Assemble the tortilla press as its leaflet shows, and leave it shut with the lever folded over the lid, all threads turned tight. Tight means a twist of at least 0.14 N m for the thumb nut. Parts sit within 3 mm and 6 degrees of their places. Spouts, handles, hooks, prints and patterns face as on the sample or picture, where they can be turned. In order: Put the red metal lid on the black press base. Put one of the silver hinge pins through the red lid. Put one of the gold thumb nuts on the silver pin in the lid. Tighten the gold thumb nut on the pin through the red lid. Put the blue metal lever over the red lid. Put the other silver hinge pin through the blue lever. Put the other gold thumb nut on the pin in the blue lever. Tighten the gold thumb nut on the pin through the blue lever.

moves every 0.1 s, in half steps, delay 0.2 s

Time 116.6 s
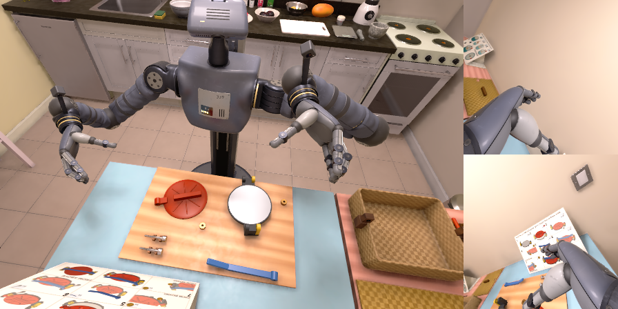C550 R415628346590530469468499405096t515488623i521606624m504606625r487607622l472604602e375675439 L539577313445518419418506557096t515512623i521394624m504394625r487393622l472396602e612613369

hold
R500496500 L500496500
R500488500e500488500 L500488500e500488500
R500476500e501476502 L500476500e501474502
R501464502e501464502 L500464503e501464502
R501456502e499458498 L500456503e499458498
R500446500e494450495 L500448500e496454495
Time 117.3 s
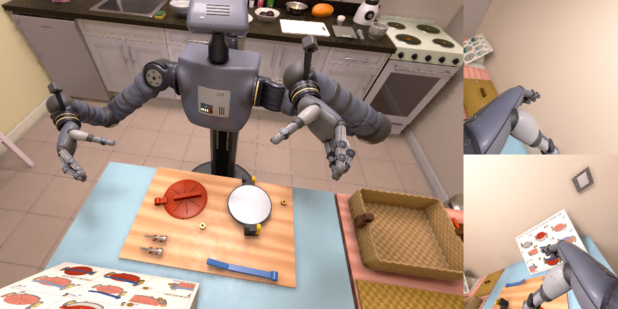C550 R415624346590530469468499405096t515488623i521606624m504606625r487607622l472604602e374672439 L539573313445518419418506557096t515512623i521394624m504394625r487393622l472396602e612610369

R500452500e496454498 L500452500e498456497
R500460500e500460500 L500458500e500460500
R500460500e500462500 L500460500e500460500
R500462500e500462500 L502462499e500462500
R500462500e500462500 L500462500e500462500
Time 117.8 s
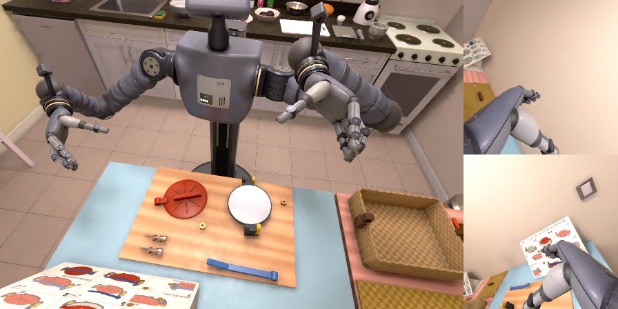C550 R415612346590530469468499405096t515488623i521606624m504606625r487607622l472604602e374660438 L539561313445518419418506557096t515512623i521394624m504394625r487393622l472396602e611598368

R500462500e501462502 L500462500e500462500
R500460500e501460502 L500460500e500460500
R500460500e501460502 L500460500e501460502
R500460500e501460502 L501460502e501460502
R500458500e500460500 L501458502e500458500
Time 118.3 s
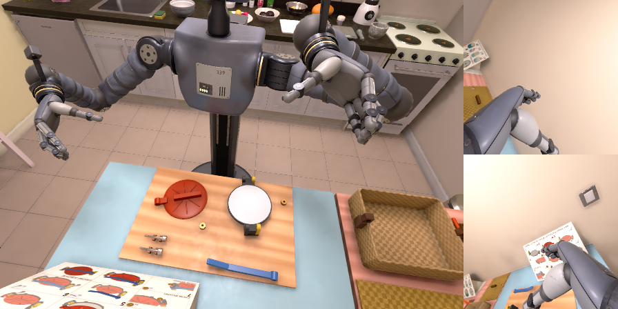C550 R415601346590530469468499405096t515488623i521606624m504606625r487607622l472604602e374649438 L539550313445518419418506557096t515512623i521394624m504394625r487393622l472396602e611588368

R500458500e500460500 L500458500e500458500
R500458500e500460500 L500460500e500458500
R500460500e501460502 L500460500e500460500
R501462502e502462503 L500462500e501460502
R501470502e505466506 L500470500e504462505
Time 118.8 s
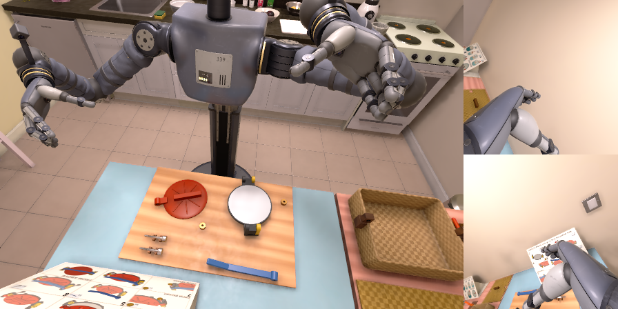C550 R415589346590530469468499405096t515488623i521606624m504606625r487607622l472604602e374638438 L539538313445518419418506557096t515512623i521394624m504394625r487393622l472396602e611576368

R500480500e504478505 L500480500e502474503
hold
hold
hold
hold
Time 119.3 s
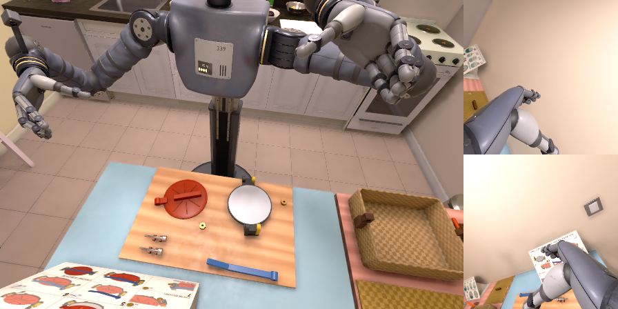C550 R415584346590530469468499405096t515488623i521606624m504606625r487607622l472604602e375630439 L539533313445518419418506557096t515512623i521394624m504394625r487393622l472396602e612569369

hold
B500500502
B499500513
B497500530
L504500502 B495500545
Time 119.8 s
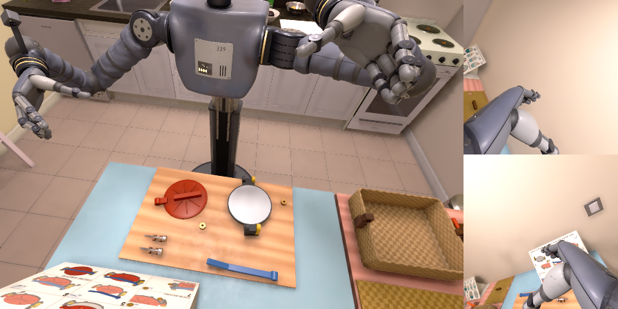C550 R415584346590530469468499405096t515488623i521606624m504606625r487607622l472604602e374630439 L539533313445518418418506557096t515512623i521394624m504394625r487393622l472396602e612569369

R507498502 B495500549
R507498502 L508498504 B496500541
L501498502 B498500524
R493500498 L493500498
L488500494
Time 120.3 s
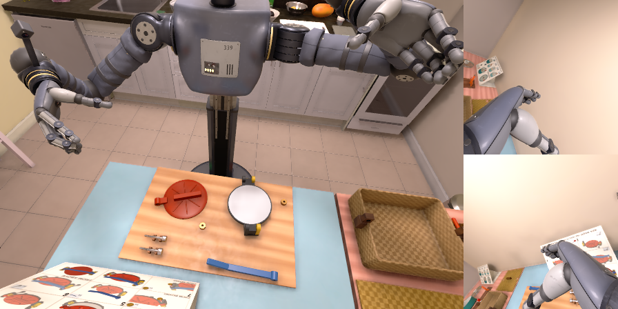C550 R434584337594530483483499401096t515488623i521606624m504606625r487607622l472604602e378630423 L561533324458517411410506544096t515512623i521394624m504394625r487393622l472396602e623569389

L492500496
hold
hold
R502498503
hold
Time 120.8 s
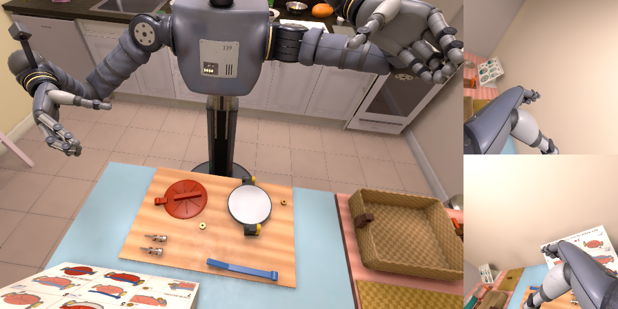C550 R433584336594530484483499401096t515488623i521606624m504606625r487607622l472604602e378630422 L560533323458518411410506543096t515512623i521394624m504394625r487393622l472396602e624569390

hold
hold
hold
Rm500498500
Ri498500500m500481499r500489501l500498501
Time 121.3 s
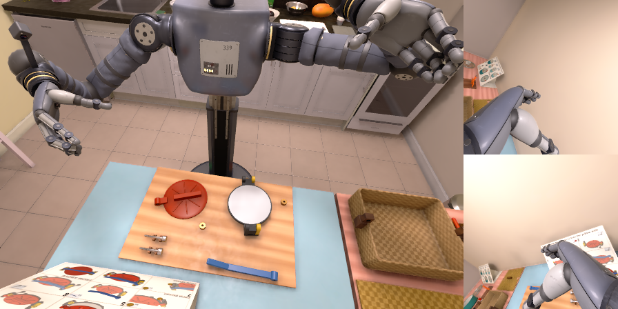C550 R432584337594530484483499401096t515488623i521606624m504606625r487607622l472604602e378630422 L560533323458518411410506543096t515512623i521394624m504394625r487393622l472396602e624569390

Ri496500500m500456485r500458494l502476507
Ri495500500m502445462r502437467l506446496
Rm502460457r503450448l507439468
Ri498500500m502483469l505462455
Rl501489465
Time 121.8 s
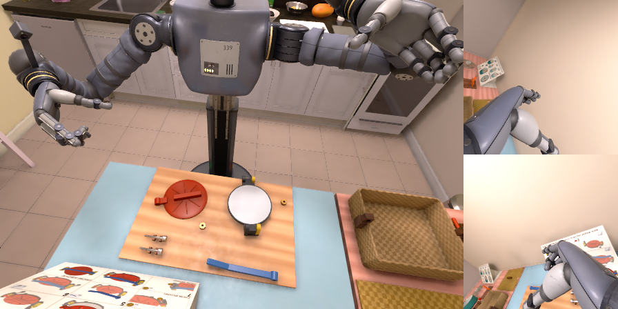C550 R433584337594530484483499401076t515488623i517605624m505552599r488550602l476562605e378630422 L560533323458518411410506543096t515512623i521394624m504394625r487393622l472396602e624569390

Rm500499494l500500486
Rm500500496r500501495l501500495
Rl501501497 Lm500502500
Rl500501497 Li498500500m500519499r500511501l500502501
Rl500501499 Li496500500m500544485r500542494l502524507
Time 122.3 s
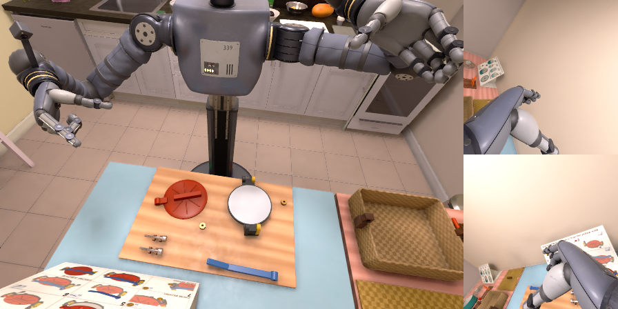C550 R433584337594530484483499401072t515488623i515605624m506544575r490540568l479538562e378630422 L560533323458518411410506543096t515512623i521394624m504394625r487393622l472396602e624569390

Li495500500m502555462r502563467l506554496
Lm502540457r503550448l507561468
Li498500500m502517469l505538455
Ll501511465
Lm500501494l500500486
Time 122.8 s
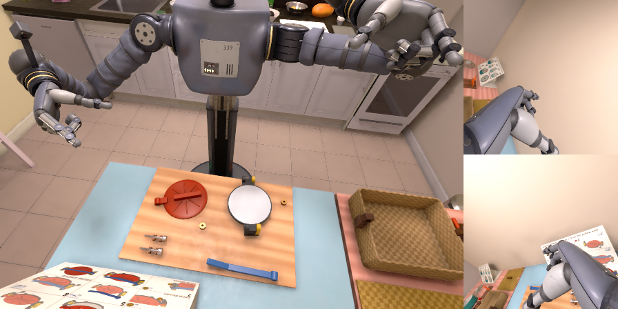C550 R433584337594530484483499401072t515488623i515606624m506544575r490540566l479539560e378630422 L560533323458518411410506543072t515512623i516396624m506455585r490460580l478459586e624569390

Rt500501500i500499500 Lt500499500i500501500m500500496r500499495l500499494
R503494498499500496500t500509502i500491502 L498498494502502499500t500491501i500509501
R507482492494498489500t500512501i500488501 L495496484504504495500t500487501i500512501
R513466485487494477500t500515501i500485501 L490498477505504494500t500485501i500515501r500500499
R523450477483492465500t500511500i500488500 L486504475507506492500t500487500i500514500
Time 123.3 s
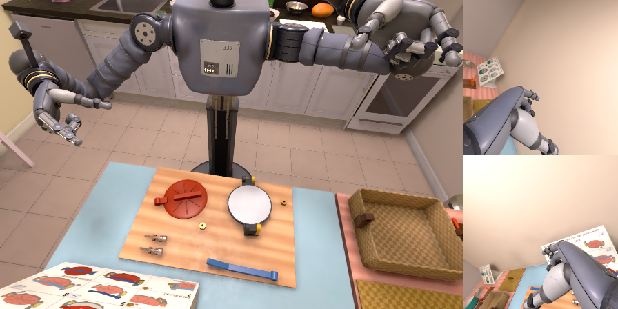C550 R433583336595528483483498401064t515493624i515600625m506544575r490540566l479539560e378631422 L560533322458519411411506544063t515507624i516401625m506456575r490459567l478461560e623569390

R527430469479492453500t500511500i500488500 L479514476510508490500t500487500i500513500
R528410464474490439500t500512500i500488500 L471526475510510487500t500486500i500512500
R521398459472490428500t500511500i500488500 L465538477512512486500t500488500i500512500
R510392454475492418500t500510500i500489500 L461548482512512486500t500490500i500510500
R498394451479494413500t500509500i500495500e635522414 L456556488513512485500t500493500i500505500
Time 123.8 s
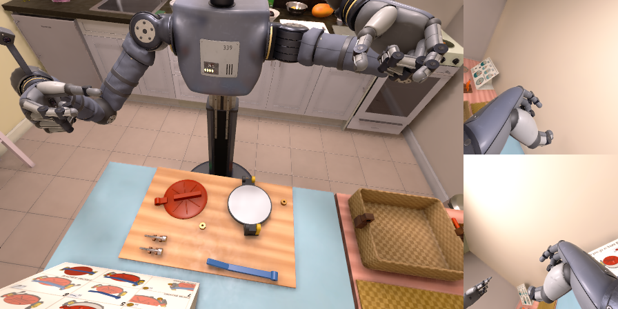C550 R439562329598483491488485402034t515513625i515579626m506544575r490540566l479539560e391638409 L554537316454530417415511551031t515485624i516422625m506456575r490460566l478461560e620568385

R488400449483494409500t500499500e632506422 L455560494513512485500t500498500i500503500
R479414443491494406500t501510498i501486497m500500498r500500498l500500498e591490441 L453562498512512486500t500502500i499500500
R470430435500494404500t500503500i499498500m500500499r500499500l500500499e569478449 L454564503512510486500t500495499i500508499m500500499r500500499l500499499
R468454426508496406500t500511498i500491498m500500499r500500499e579474449 L454564505512510486500t500499500i499500500m500500499r500501500
R471476419515496405500t499499500i499506501m500500501r500500501l500500501 L456564506511510489500t500493499i500506499m500500499r500500499e485506484
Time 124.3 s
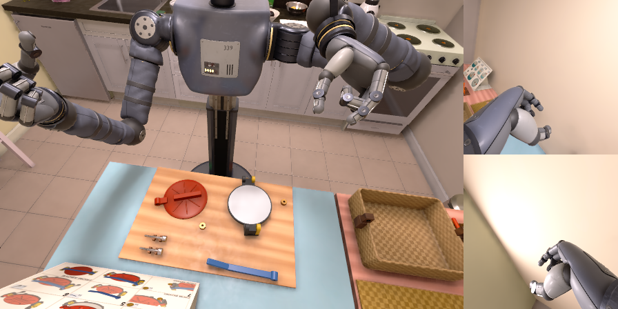C550 R435533315554416503479483404016t516524624i516565624m506544573r490540565l479539559e422642388 L542553314450546427423516562021t515479624i515430625m506456574r490460566l478461560e617571380

R485508415525496411500e528464461 L458566507511512489500t500501500i500497500m500500501r500500501l501500500
R499544410535496420500t500496501e491464469 L459564509510510487500
R509574413545496438500e476468475 L455566510510510487500
R522588420552492455500e465468481 L455564510511510489500
R535596428554490471500e451468485 L455566510511510489500
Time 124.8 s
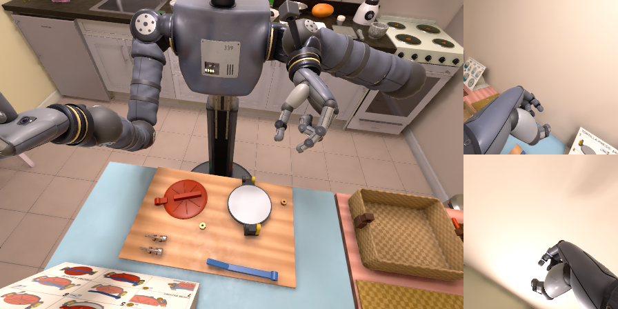C550 R429534292478404484483521404017t515524624i515569625m506544574r490540566l479539560e435633376 L530572316450559437431518570017t515476624i516431625m506457574r490460566l479461559e612573374

R545598438555488483500e443464485 L459566512510510487500
R551602448557484489500e449464486 L460566513510510487500
R551604458556482495500e476478491 L460566513511510489500
R551606468557482499500 L460566513511508489500
R556606477558480503500 L461566515509508488500
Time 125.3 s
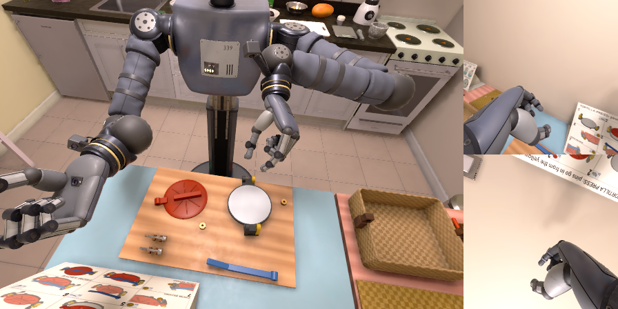C550 R439562273465431437500567426018t515524624i515570625m506544574r490540566l479539560e423624371 L518591320452571448440517578018t515476624i515430625m506457575r490460567l479461559e605578368

R556608487556478507500 L461566515509510488500
R553610497556476507500 L461568518510510490500e467524480
R549610511556476507500e488490497 L461568518510508490500e464520480
R544610522555478506500e488490497 L461566518509508488500e463522481
R536610530555480503500 L462566519510510487500e459526483
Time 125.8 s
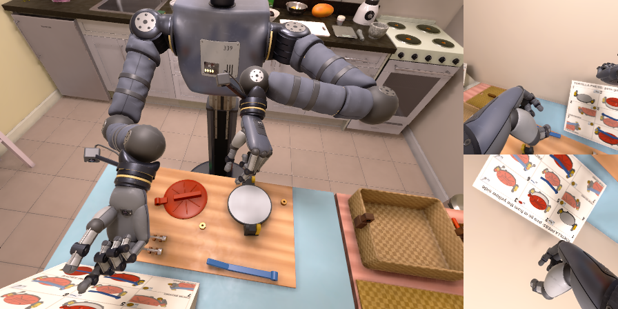C550 R455593268483472405506595471018t515524624i515570625m506544574r490540566l479539560e423624371 L507610324456580459449516585018t515476624i515430625m506457575r490460567l479461559e596584362

R533612540557482499500 L462568519510508490500e462524484
R528608549556486497500 L465568520510508490500
R519604558554490499500 L463568521510508490500
R508600570557492502500e489502506 L464566522510508490500
R496594576556494505500e484500505 L464568522509510488500
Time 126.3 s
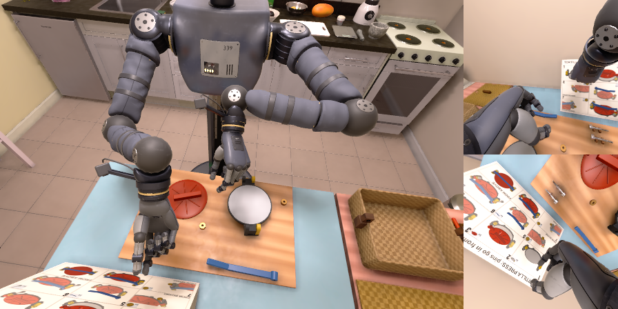C550 R464625278499523403505597523018t515524624i515570625m506544574r490540566l479539560e423625372 L497628330462587470457513590018t515476624i515430625m506457575r490460567l479461559e585591357

R479586581556496510500 L465568524509510488500
R470580586555496513500e475498507 L465568524510508490500
R460572589555496516500e453476501 L468568527510508490500
R446564587553498517500e440462498 L469568529508508491500
R433558587552500518500e437456500 L468566530508508491500
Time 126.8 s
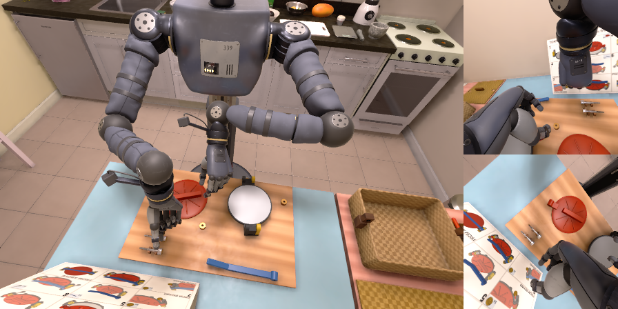C550 R461651301500568427496573568018t515524624i515570625m506544574r490540566l479539560e419626374 L488647337470593480466509594018t515476624i515430625m506457575r490460567l479461559e574600355

R427556586549498518500e440454503 L469566532510508490500
R432556585550494509500e442454507 L474562532507508490500
R443558587552492495500e447462510 L482558532508508491500
R482550585551488474500e459470512 L486552531507506492500
R531534577546486452500e477494513 L488544527507506492500
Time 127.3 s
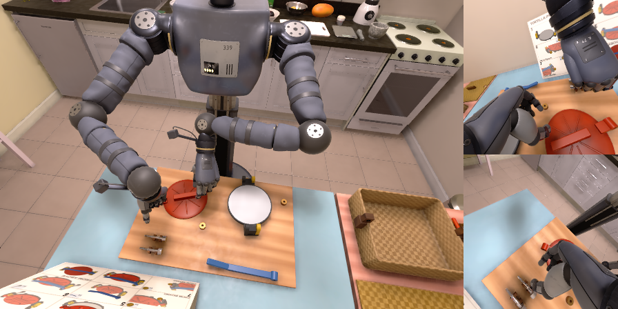C550 R444669327493594466485532593018t515524624i515570625m506544574r490540566l479539560e403615375 L480666345477597490474504596018t515476624i515430625m506457575r490460567l479461559e563608356

R556520563539488445500e494520515 L490534523
R556516550531490451500e505532514 L496524518503504498500
R542512536523494465500e507526510 L500514513503502498500
R527508522516496478500 L499510508
R514504512507498487500 L499506506502502499500
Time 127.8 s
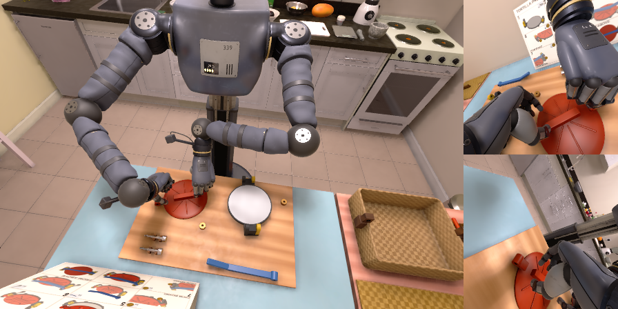C550 R454676346533594503480504598018t515524624i515570625m506544574r490540566l479539560e397616379 L478675352482598495478501598018t515476624i515430625m506457575r490460567l479461559e558614357

R506502505502498493500 L500504503
R502502503
hold
hold
hold
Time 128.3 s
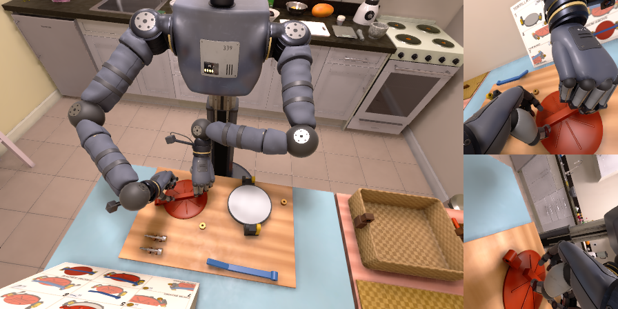C550 R458677349541591509479500598018t515524624i515570625m506544574r490540566l479539560e398618380 L478677353483598497479500598018t515476624i515430625m506457575r490460567l479461559e557615358

hold
R503512500 L498512501
R507526502502500499500 L498526501
R508530504 L498530501e489510506
R507526502t500505500i500496500 L498528501t500497500i500502500
R506524501 L497526500t500496500i500503500
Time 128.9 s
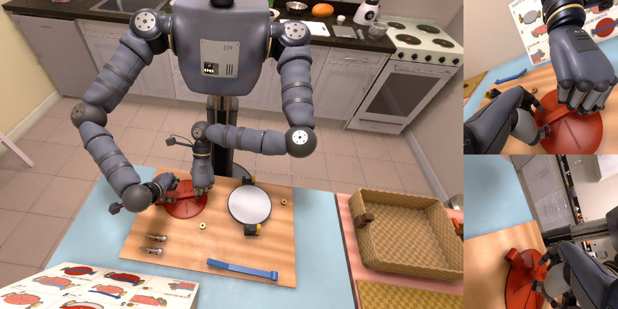C550 R458681349542590509479500598018t515524624i515570625m506544574r490540566l479539560e400620380 L478680353483598497479500598018t515476624i515430625m506457575r490460567l479461559e557616358

R504522502t500505500i500495500 L497522500t500496500
R503514500t500504499i500496499 L498512501t500497500i500503500
Rt501513496i502487496m500500498r500500498l500500498 Lt500497500i500503500
Rt500503499i500496499m501500500r500500499l501500500 Lt500501500i499500500r500500499
Rt501513496i502488496m500500498r500500498l500500499 Lt501492498i501508498m500500498r500500498l500500499
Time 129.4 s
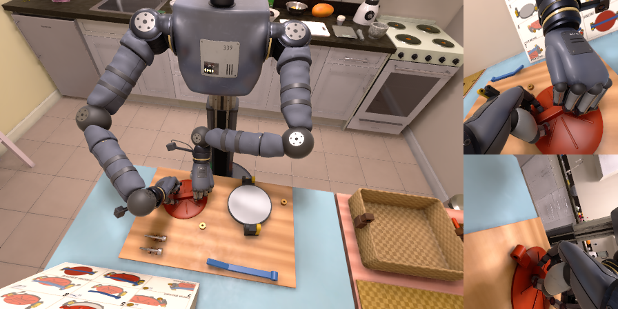C550 R460686349542590509479500598008t515531624i515564625m506544574r490540566l479539560e402622380 L477686353483598497479500598012t515472624i516434625m506457575r490460567l479461559e556619360

R500498503t503527489i505474489m500500497r500500497l500500498 L500500500t500498500i500502500m500500499r500500499l500500501
Rt505537481i507465481l501500497 Lt500498501i500502501m500500501l500500501
Rm500500497r500500497 Lt500496499i500504499m500500501
Rt504538480i507466481m500500497r500500497l501501498 Lt502479492i503520492m500500498r500500498l500500498
Rm500500497l500500498 Lt504466483i506532483m500500497r500500497
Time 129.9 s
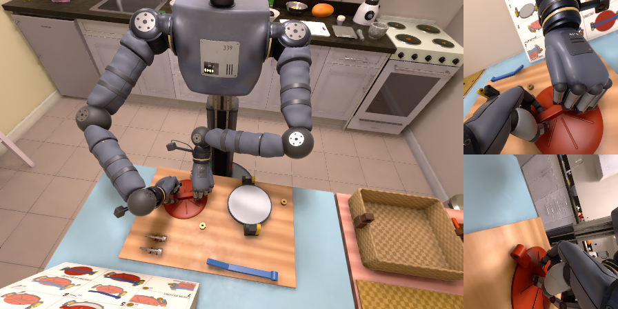C550 R460686349542590509479500598003t516533623i516560624m506544570r490540562l479539556e402622380 L477686353483598497479500598007t515469624i516437625m506457574r490460565l479461560e556619360

Rm500500497r500500497l500500498 Lt505463481i507534481m500500497l501500497
Ri507465480m500500497l500500498 Lt505463481i507535481m500500497r500500497l501500497
Li507535480m500500497r500500497
Rm500500497r499501498l500501498 Lm500500497r500500497l500500498
Lm500500497r500500497l500500498
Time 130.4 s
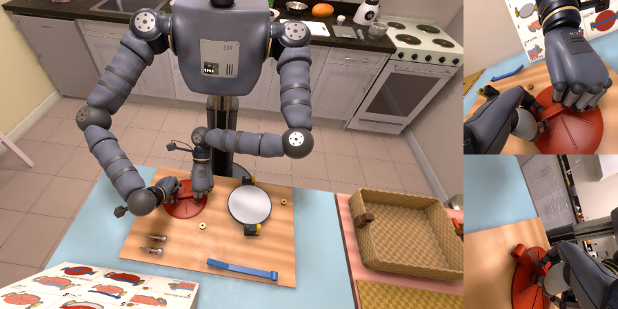C550 R460686349542590509479500598003t516534623i516560624m507544566r491540559l479539553e402622380 L477686353483598497479500598003t516466623i516440624m506456570r490460562l479460556e556619360

R500496500 L500496500
R498480501m500501499r500501499l500501499 L500480500m500500497r500499498l500499498
R496458501500504500500 L494458499500502500500
R485432504498512501500 L486434498499512498500t505463480m500500497r499499498l500499498e498460481
R477412510498522501500r500502499 L479414496499522498500e501442474
